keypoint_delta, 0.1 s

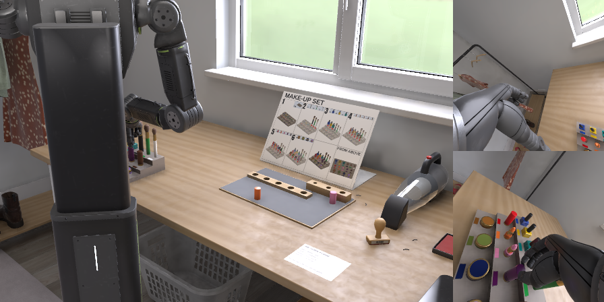R -370 643 1735, 0 100 0, -17 0 99, 14, tips 13 26 105, 20 53 106, 5 53 105, -9 34 55, -18 32 50. L -489 160 1830, 0 100 0, 13 0 -99, 81, tips 13 10 103, 18 -89 104, 3 -90 105, -11 -90 102, -24 -88 86. Base. Camera 1511, 0 36 93, 100 0 0

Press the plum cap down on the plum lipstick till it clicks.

R501500499498501510501501492t500505500i500494500m500495500r500500500l500500499 L500500500
